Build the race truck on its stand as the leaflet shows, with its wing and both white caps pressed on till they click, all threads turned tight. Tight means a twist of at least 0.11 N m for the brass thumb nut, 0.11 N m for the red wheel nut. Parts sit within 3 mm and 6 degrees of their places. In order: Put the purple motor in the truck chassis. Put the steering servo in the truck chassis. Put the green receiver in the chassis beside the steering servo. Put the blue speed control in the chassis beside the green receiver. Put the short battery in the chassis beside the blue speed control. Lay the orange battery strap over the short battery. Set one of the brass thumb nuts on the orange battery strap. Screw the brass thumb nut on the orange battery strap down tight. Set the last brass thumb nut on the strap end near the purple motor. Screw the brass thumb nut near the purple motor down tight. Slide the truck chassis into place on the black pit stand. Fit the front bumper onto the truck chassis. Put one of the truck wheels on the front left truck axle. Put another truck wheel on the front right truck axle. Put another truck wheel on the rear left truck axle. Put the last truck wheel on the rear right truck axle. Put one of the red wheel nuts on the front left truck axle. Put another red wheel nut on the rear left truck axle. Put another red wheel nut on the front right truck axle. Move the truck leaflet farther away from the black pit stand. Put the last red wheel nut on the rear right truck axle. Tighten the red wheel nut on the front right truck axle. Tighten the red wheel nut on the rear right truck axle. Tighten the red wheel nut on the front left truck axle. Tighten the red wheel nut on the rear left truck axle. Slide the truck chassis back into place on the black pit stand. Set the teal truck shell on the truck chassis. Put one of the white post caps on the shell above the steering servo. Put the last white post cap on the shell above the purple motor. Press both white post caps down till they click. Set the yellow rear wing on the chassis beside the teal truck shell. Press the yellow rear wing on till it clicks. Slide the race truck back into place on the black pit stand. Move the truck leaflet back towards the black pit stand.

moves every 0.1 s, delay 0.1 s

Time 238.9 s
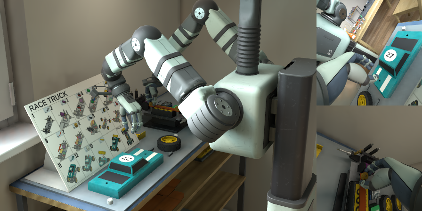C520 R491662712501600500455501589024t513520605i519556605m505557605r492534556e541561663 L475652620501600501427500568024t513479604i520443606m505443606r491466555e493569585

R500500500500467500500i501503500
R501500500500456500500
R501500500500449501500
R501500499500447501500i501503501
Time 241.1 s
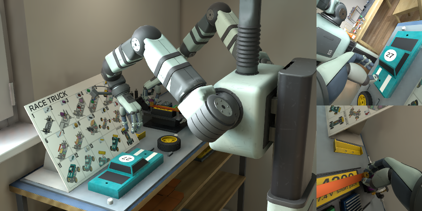C520 R491662712499600500401499489011t511528604i520553606m505550605r492534553e555567684 L475652620501600501427500568024t513479604i520443606m505443606r491466555e493569585

R501499498500512500500r500500498
R501499498500520500500t503513495i499491497r500500498
R501499499500527500500t505515495i498490497m499493497r500500498
R500499499500531500500t507517494i498489497m499492496r500500498
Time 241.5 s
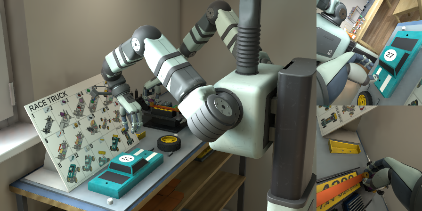C520 R491662712499600500400499509011t509528604i521553605m505551605r492534550e555564680 L475652620501600501427500568024t513479604i520443606m505443606r491466555e493569585

R500499499500533500500i498489496m499492496r500501498
R500499498500533499500t510517493
R500499497500533499500r500501499
R500498497500533500500
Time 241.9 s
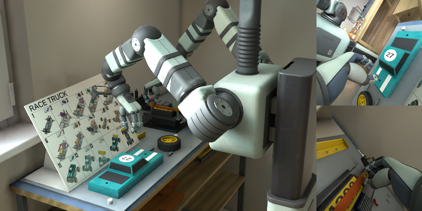C520 R491662713501600500415501553006t506531603i521551605m504548604r492535548e549560672 L475652620501600501427500568024t513479604i520443606m505443606r491466555e493569585

R500498498500533500500t514515495i497488496m500496499r500501499
R499498498500530500500t508514495i497490497
R498498497500526500500t505513495r500501499
R497499496500517500500
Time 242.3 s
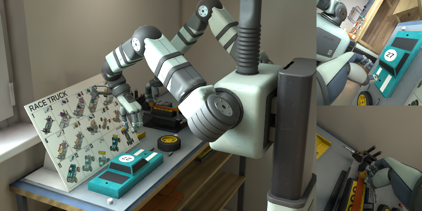C520 R492662713501600500446501584001t508534602i521551605m504543602r492536547e542560664 L475652620501600501427500568024t513479604i520443606m505443606r491466555e493569585

R498499497500508500500t507514495i498490497m500497499
Ri498490497
hold
Rt508514495i498489496m500496498
